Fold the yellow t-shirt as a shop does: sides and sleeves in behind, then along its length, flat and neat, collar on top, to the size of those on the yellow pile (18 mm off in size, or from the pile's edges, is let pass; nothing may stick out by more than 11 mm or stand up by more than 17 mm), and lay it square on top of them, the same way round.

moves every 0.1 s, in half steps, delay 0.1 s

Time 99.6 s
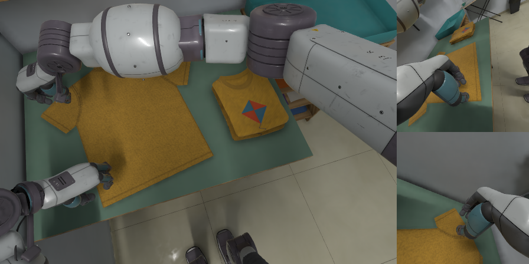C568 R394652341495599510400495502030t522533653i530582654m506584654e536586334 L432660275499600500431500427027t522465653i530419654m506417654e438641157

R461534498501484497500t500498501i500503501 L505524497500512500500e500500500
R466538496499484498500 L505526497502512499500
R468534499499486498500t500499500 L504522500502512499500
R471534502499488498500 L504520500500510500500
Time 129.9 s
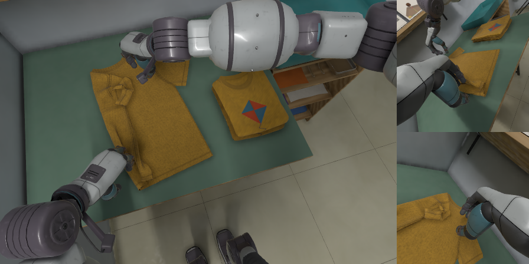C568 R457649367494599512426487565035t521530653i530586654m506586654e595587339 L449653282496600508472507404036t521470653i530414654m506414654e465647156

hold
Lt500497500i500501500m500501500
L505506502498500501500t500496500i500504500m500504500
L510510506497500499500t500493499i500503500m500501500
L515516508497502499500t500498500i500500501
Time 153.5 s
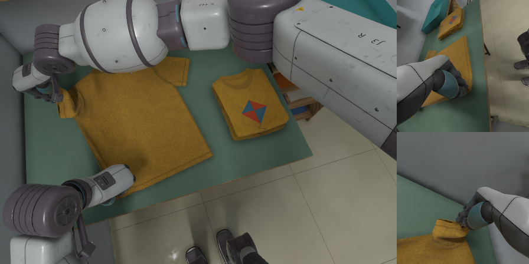C568 R387656346492598516400492499000t518554653i534555652m506566655e527574336 L444663275475597497433480428000t519450653i530438655m506442653e438640155

hold
hold
hold
hold
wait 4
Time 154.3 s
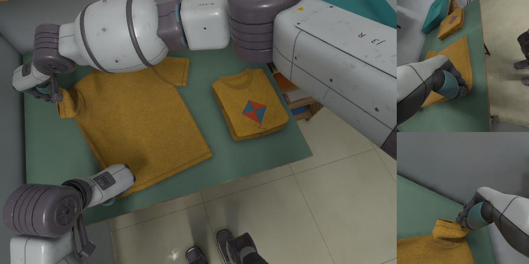C568 R388656346492598516400492499000t518554653i534555652m506566655e527574336 L444663274475597497433480428000t518450653i530438655m506442653e437640155

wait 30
R506500503 L500500500
R513500507499498503500 L502500499501502502500
R516498509497498504500
R519498510497498504500 L501500502499500503500
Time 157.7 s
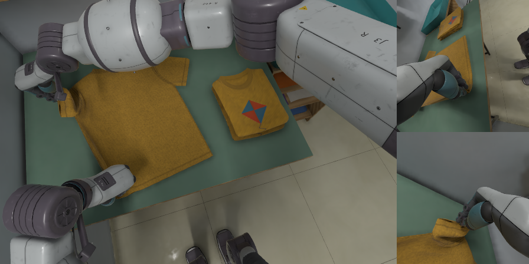C568 R390656347491598515400491498000t518554653i534555652m506566655e530575337 L444663274474597498433480429000t518450653i530439654m506441653e437640155

R520498512497500504500 L501500502
R519500510497500504500
R519500510498498505500 L502500499499502503500
R522498511498498505500
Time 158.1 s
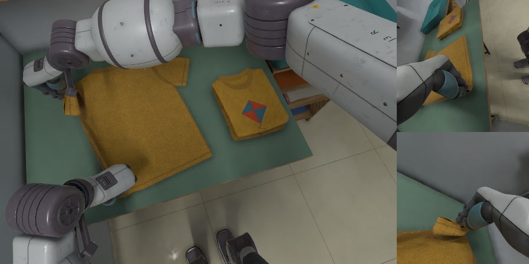C568 R394656350487598513401487498000t518554653i534555652m506566655e536576339 L444663275472596497433479429000t517450653i530439654m506441654e437640155

R524500512498498505500 L501498502
R525500514497498506500 L503498501501500502500
R525500514496498505500 L503500501499500503500
R526500515496498505500e531498511 L503502501499500503500
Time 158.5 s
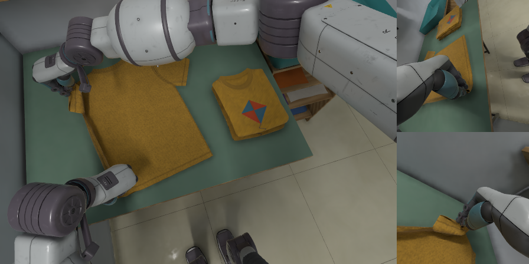C568 R399655352483598511401483497000t518554653i534554652m506566655e543577341 L444662275471596497433478429000t517450653i530439654m506441654e437640156

R525500514497498506500e531498511 L504500503
R528502514497500506500 L505500502499502503500
R528500514497500506500 L505500502500502504500
R529500516497498506500 L504500503
